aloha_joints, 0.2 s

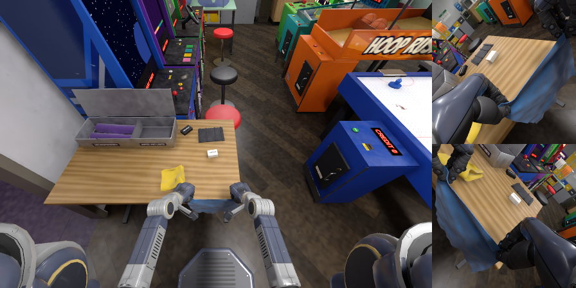R joints 27 -19 -31 93 8 -40 -27, 381 -86 74, 4 2 -100, 93 37 5, 0, tips 15 37 125, 22 49 125, 5 47 126, -12 47 122, -28 49 110. L joints 6 -17 -11 94 15 -41 -27, 380 118 74, 4 -3 -100, -93 37 -5, 0, tips 14 -42 124, 17 -53 126, 4 -47 125, -12 -47 122, -27 -60 109. Torso joints 780. Base. Head 0 52. Camera 107 0 834, 61 0 -79, 0 -100 0
[0.109, -0.297, -0.185, 1.649, 0.257, -0.709, -0.469, 0.00, 0.014, -0.042, 0.124, 0.017, -0.053, 0.126, 0.004, -0.047, 0.125, -0.012, -0.047, 0.122, -0.027, -0.060, 0.109, 0.465, -0.325, -0.535, 1.630, 0.133, -0.703, -0.464, 0.00, 0.015, 0.037, 0.125, 0.022, 0.049, 0.125, 0.005, 0.047, 0.126, -0.012, 0.047, 0.122, -0.028, 0.049, 0.110, 0.780, 0.000, 0.000, 0.000, -0.001, 0.908]

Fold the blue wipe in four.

[0.114, -0.199, -0.206, 1.585, 0.222, -0.755, -0.419, 0.00, 0.018, -0.066, 0.113, 0.019, -0.036, 0.119, 0.005, -0.040, 0.122, -0.013, -0.048, 0.122, -0.027, -0.061, 0.109, 0.484, -0.217, -0.608, 1.569, 0.092, -0.748, -0.362, 0.00, 0.018, 0.067, 0.112, 0.020, 0.033, 0.118, 0.005, 0.040, 0.122, -0.012, 0.047, 0.122, -0.028, 0.049, 0.110, 0.780, 0.000, 0.000, 0.000, -0.001, 0.908]
